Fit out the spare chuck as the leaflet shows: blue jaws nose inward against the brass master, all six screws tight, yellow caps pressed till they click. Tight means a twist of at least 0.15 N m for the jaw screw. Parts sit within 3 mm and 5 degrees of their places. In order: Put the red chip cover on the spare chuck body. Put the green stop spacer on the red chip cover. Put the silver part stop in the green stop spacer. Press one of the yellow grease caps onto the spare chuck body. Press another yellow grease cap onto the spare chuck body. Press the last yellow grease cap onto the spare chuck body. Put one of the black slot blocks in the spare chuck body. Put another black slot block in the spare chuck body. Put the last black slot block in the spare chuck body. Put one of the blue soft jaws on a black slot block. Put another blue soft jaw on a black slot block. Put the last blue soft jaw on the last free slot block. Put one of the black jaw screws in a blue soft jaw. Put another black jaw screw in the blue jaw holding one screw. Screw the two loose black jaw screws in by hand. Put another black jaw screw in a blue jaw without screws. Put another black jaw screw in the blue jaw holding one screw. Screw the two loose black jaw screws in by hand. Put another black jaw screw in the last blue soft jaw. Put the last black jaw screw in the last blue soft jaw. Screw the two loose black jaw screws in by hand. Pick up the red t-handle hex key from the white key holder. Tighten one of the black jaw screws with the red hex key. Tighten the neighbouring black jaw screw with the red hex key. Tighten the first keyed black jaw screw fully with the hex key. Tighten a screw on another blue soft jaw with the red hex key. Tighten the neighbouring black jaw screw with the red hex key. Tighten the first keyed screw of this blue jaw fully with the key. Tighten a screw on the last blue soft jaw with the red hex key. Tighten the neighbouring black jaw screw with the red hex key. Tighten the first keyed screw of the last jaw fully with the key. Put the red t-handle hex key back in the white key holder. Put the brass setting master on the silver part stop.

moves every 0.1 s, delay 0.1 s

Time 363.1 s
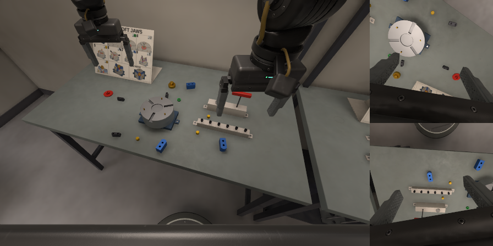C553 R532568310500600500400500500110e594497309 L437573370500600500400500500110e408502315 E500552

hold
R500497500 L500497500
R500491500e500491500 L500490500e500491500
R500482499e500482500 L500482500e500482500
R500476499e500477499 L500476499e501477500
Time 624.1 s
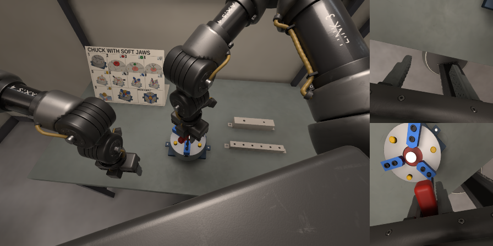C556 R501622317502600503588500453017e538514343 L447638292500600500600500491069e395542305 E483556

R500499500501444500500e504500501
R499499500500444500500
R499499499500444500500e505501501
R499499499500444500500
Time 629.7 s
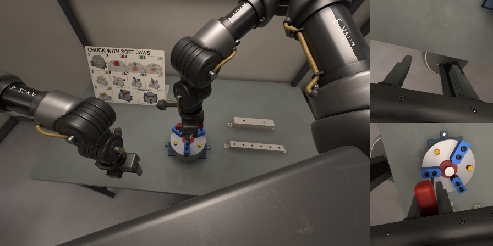C556 R499621322495600501505500600017e546518346 L447638292500600500600500491069e395542305 E483556

hold
hold
R500500500
R500501500500499500500
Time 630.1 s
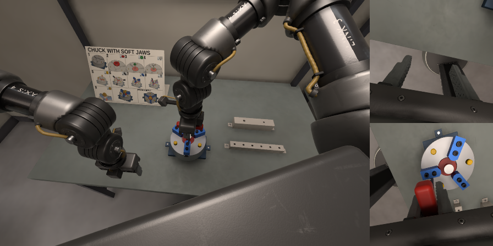C556 R499621322495600501512500599017e547518346 L447638292500600500600500491069e395542305 E483556

R498503501500492500500
R497506502500484500500
R497508503500481500500e497505501
R498508503501483500500
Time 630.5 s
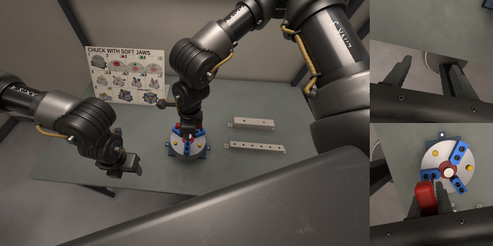C556 R498624323495600500494500600017e546520347 L447638292500600500600500491069e395542305 E483556

R498507501501489500500
R499506500500500500500
R500504502500523500500
R501502504500545501500
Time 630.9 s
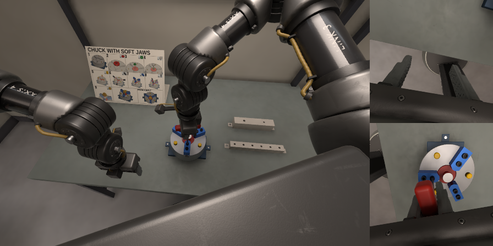C556 R497626324496600501498499600017e545522347 L447638292500600500600500491069e395542305 E483556

R501500504500555501500e498500499
R502500504500553500500e495498498
R501500502501533500500
R501500501501513500500
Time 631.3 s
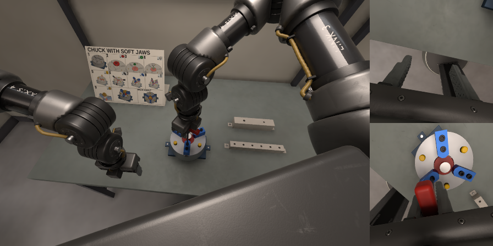C556 R498626325496600504562499578017e544522347 L447638292500600500600500491069e395542305 E483556

hold
hold
hold
hold
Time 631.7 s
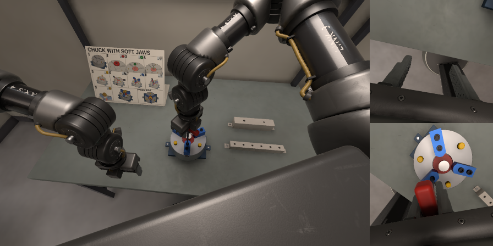C556 R498626325496600504564500577017e544522347 L447638292500600500600500491069e395542305 E483556

R501500501500523499500
R503500502500542500500
R502500502500533500500
hold
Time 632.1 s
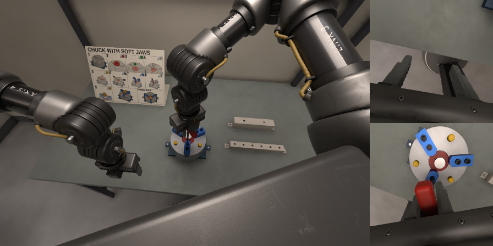C556 R499626326498600504589500546017e544523347 L447638292500600500600500491069e395542305 E483556

hold
R500500500501500500500
hold
hold
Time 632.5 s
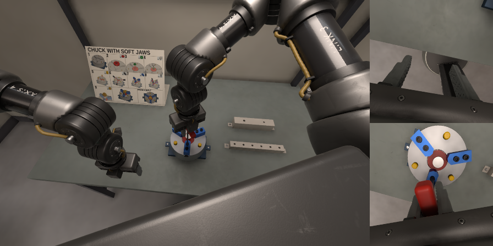C556 R499626326498600505590499545017e544523347 L447638292500600500600500491069e395542306 E483556

R502500501500523500500e498497499
R504500501500543500500
R503500501501534500500
hold
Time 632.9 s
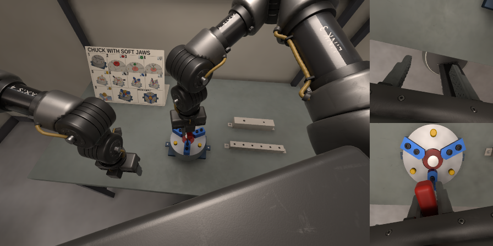C556 R500626326500600505600500506017e544523347 L447638292500600500600500491069e395542305 E483556

hold
hold
hold
hold
R502500500500524500500
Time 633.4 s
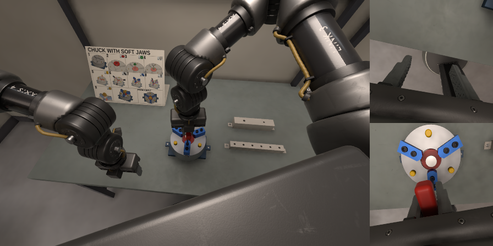C556 R500626326500600505600499505017e543523347 L447638292500600500600500491069e395542306 E483556

R504500500500543500500
R503500500500533500500e498499499
R501500500501513499500
R500500500501503499500
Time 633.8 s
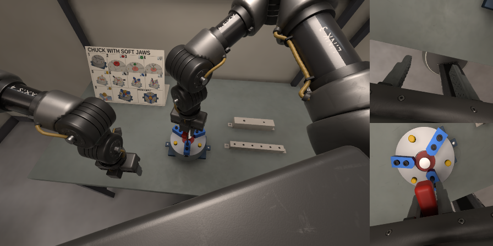C556 R500626326502600504593499464017e543523347 L447638292500600500600500491069e395542305 E483556

hold
hold
R502500499500524500500
R504500498500543500500
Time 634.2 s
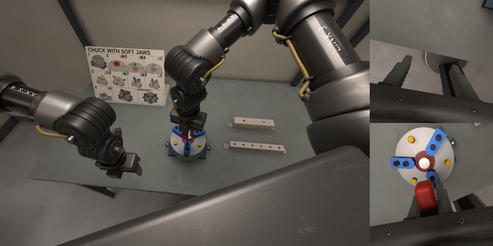C556 R501626326503600504588499453017e543523347 L447638292500600500600500491069e395542305 E483556

R503500499500534500500
R501500499500515500500
hold
hold
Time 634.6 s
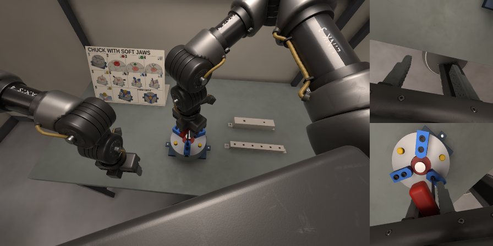C556 R501626325503600503572500431021e544524347 L447638292500600500600500491069e395542305 E483556

R500500500500484499500
R499499501500467499500e497496498
R499499501500474499500
R499499500500491500500
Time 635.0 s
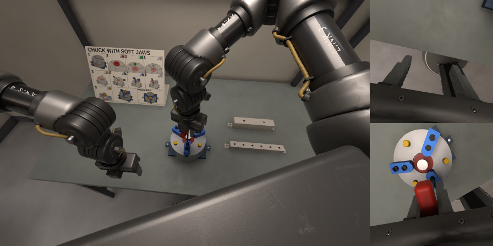C556 R501626326503600505590499457017e543523347 L447638292500600500600500491069e395542305 E483556

R500496500
R502493500500500500500
R510488503500496500500
R520487507500489500500
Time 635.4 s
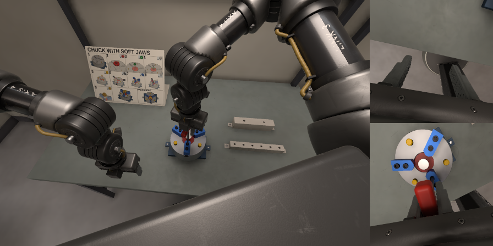C556 R503624326503600505592499460017e545520347 L447638292500600500600500491069e395542305 E483556

R537493514500479500500
R552503519500471500500e560502501
R559508522500467500500
R560509523500466500500
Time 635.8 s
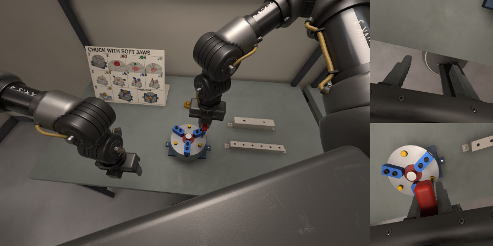C556 R522623334501600505600500497017e570520347 L447638292500600500600500491069e395542305 E483556

R558509521500467499500
R558508521500466499500e577525481
R558508521500466499500e574526475
R559508521500466500500e568519468
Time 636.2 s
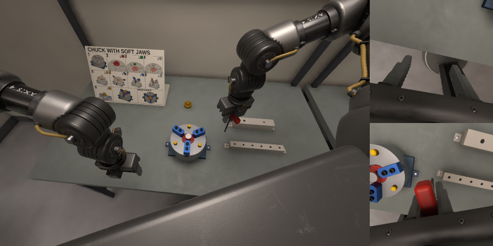C556 R547627343499600504589499545017e602530339 L447638292500600500600500491069e395541305 E483556

R559508522501466500500e556515466
R559508522501466500500e552521464
R558508521500466499500e542521467
R558509521500466499500e533516470
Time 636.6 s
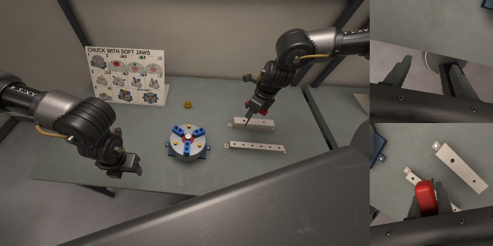C556 R569630351496600504563500578017e620536328 L447638292500600500600500491069e394542305 E483556

R557508522500466499500e525511475
R555508521501468499500e518508480
R542511515501475499500e512509487
R526513510501484500500e504511495
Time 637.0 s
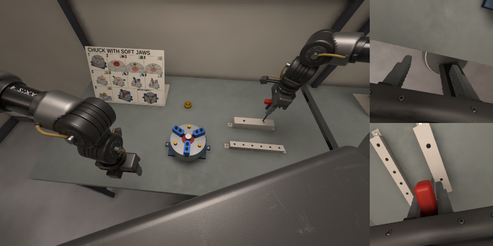C556 R594635360495600501517499598017e632543315 L447638292500600500600500491069e394542305 E483556

R511509505500492499500e502507499
R503503502e501503500
hold
hold
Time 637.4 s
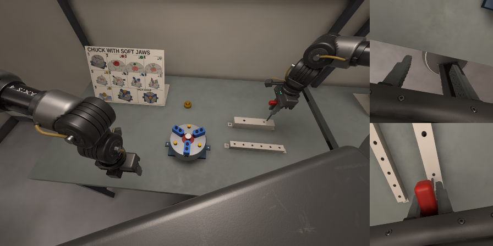C556 R597638361496600501510499599017e633545315 L447638292500600500600500491069e395542305 E483556

hold
hold
R498508503500500501500
R496515505500500502500
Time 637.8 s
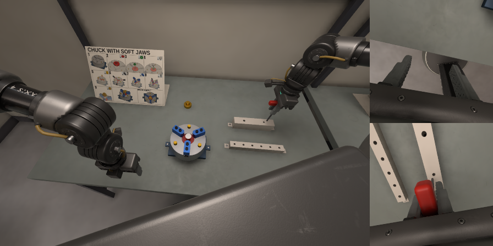C556 R597639362495600501510499599017e632545316 L447638292500600500600500491069e395542305 E483556

R497515504
R499511502
R500506500
hold
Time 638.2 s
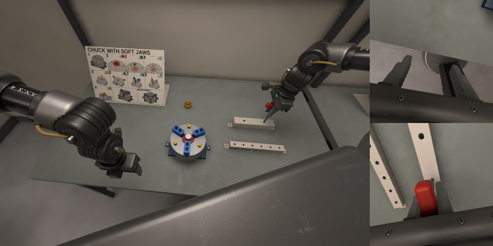C556 R596644363494600501510500599017e631547317 L447638292500600500600500491069e395542305 E483556

hold
hold
hold
hold
R500511500
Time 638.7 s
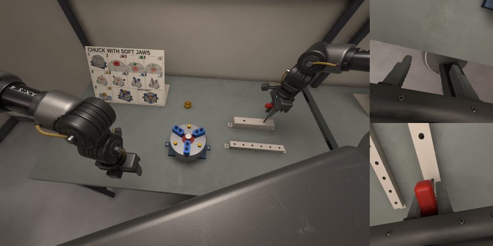C556 R596644363494600501510500599017e631547317 L447638292500600500600500491069e395542305 E483556

R500523500
R499524500
R499518500
R500509500
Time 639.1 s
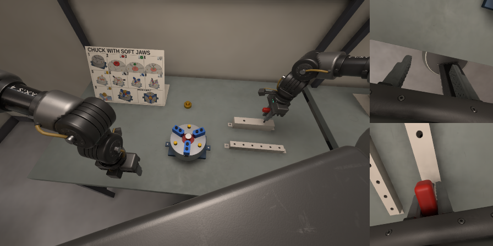C556 R596653362494600501510500599017e629550319 L447638292500600500600500491069e395542305 E483556

hold
hold
hold
R500500500500500500527
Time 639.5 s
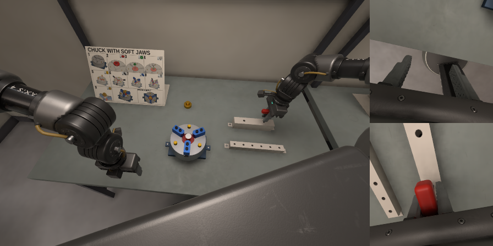C556 R596654363494600501510499599017e629551319 L447638292500600500600500491069e395542306 E483556

hold
hold
hold
hold
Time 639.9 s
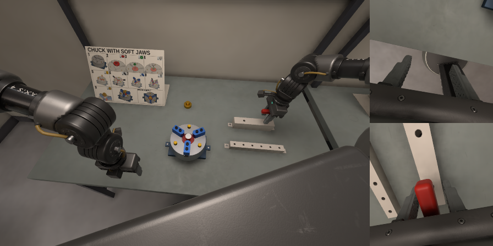C556 R596654363494600501510499599044e629551319 L447638292500600500600500491069e395542305 E483556

hold
R500497500
R500485500
R499472500
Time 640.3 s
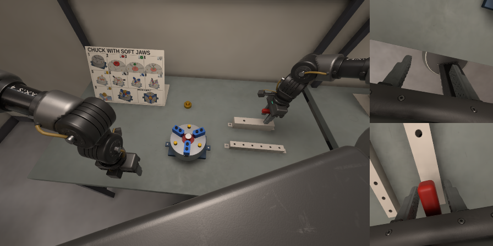C556 R596651363494600501510499599044e630550318 L447638292500600500600500491069e395542305 E483556

R499462499
R497459500
R482467505
R466478511
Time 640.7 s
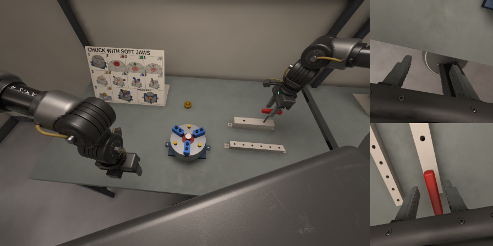C556 R593636364493600502511499599044e631545317 L447638292500600500600500491069e394542306 E483556

R452491516499500499500
R444500519499500498500e458491540
R441506521
R442509522
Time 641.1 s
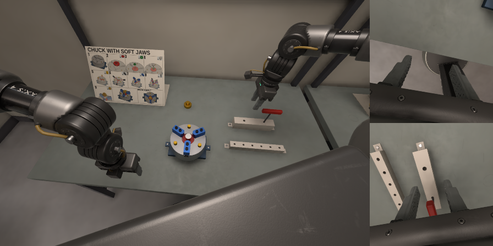C556 R572634371496600501510500599044e615541332 L447638292500600500600500491069e395542305 E483556

R443512522
R445514522500500499500
R445514523
R445515523501500499500
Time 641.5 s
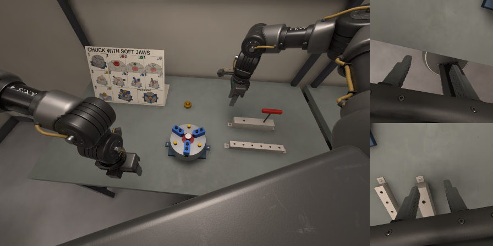C556 R548640381497600500511500599044e592545346 L447638292500600500600500491069e395542305 E483556

R445516523501500499500
R446516523500500499500
R446516524
R446516524501500499500
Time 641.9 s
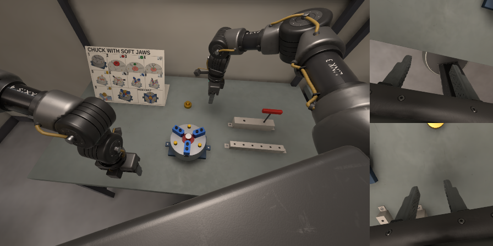C556 R524647391498600500511501599044e565551352 L447638292500600500600500491069e395542305 E483556

R448516523
R451517522500500499500e417522488
R463517517e427526483
R477515512502499499500
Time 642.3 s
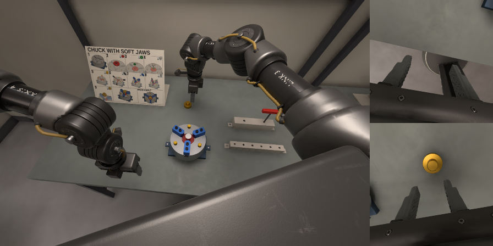C556 R504654399499600499511501599044e532561348 L447638292500600500600500491069e395542305 E483556

R491510506
R499503503
R502500502
hold
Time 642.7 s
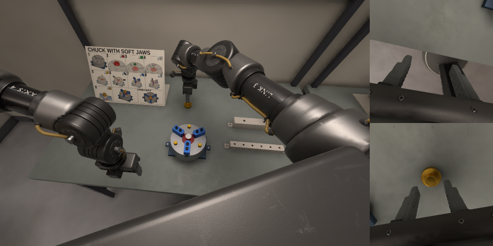C556 R501657401500600500510500599044e525566345 L447638292500600500600500491069e394542305 E483556

hold
R499499500e501501501 L499499500e500500500
Re503501502 Le499500499
R501499500e506501504 Le499500498
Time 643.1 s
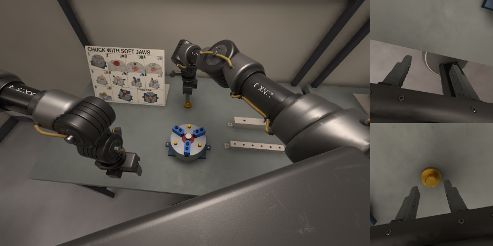C556 R502656401500600501510499599044e526565346 L447636292500600500600500491069e395540305 E483556

Re507501504 Le500500498
Re506502504 L500500500e500500497
Re505502503 Le499500497
R500501500 L500501500
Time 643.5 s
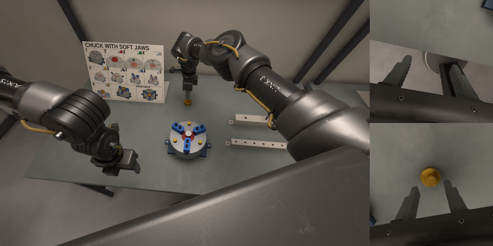C556 R501649401500600501510499599044e528559347 L447630292500600500600500491069e394534304 E483556

Re501501501 Le500500499
R500500500 L500500500
hold
hold
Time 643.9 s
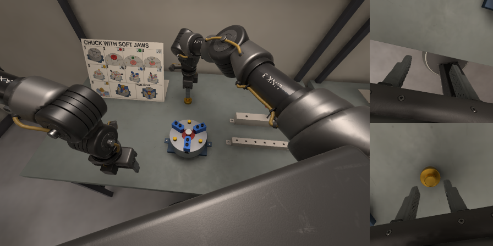C556 R502648401500600501510499599044e529558348 L447628292500600500600500491069e394532304 E483556

hold
R500513498
R500524497499500500500
R499526497
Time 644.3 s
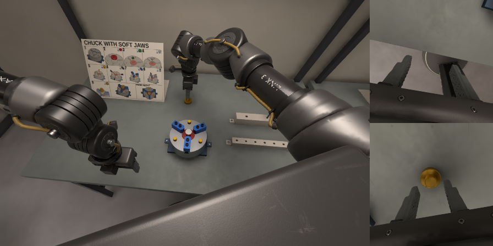C556 R502653400500600500510500599044e527562347 L447629292500600500600500491069e394533304 E483556

R499520500500500500460
R500512500501500500460
R500503500501500500460
R500499500500500500471
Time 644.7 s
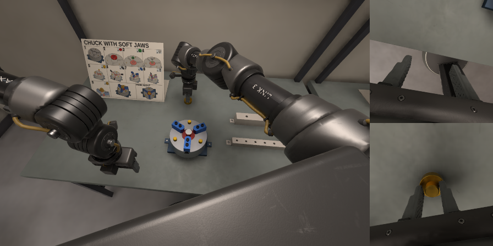C556 R502658400500600500510500599023e525567345 L447629292500600500600500491069e394533304 E483556

hold
hold
R500498498
R501489492
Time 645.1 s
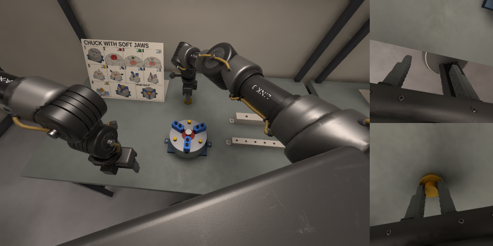C556 R502658400500600500510500599023e525567345 L447629292500600500600500491069e394533304 E483556

R501477485
R501469473
R501468461
R501467454
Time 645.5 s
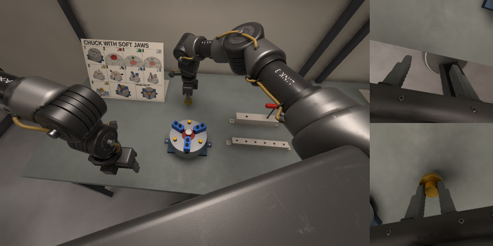C556 R502648389500600501510499599023e543554351 L447629292500600500600500491069e394533304 E483556

R501466449
R501467447e528470501
R501468445e520466499
R501470444e511466497
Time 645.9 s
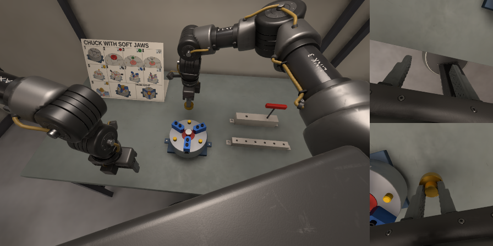C556 R502635367500600501510499599023e556542352 L447629292500600500600500491069e394533304 E483556

R500472443e509472497
R499477442e500475496
R497482442e491474495
R497492450e488484497
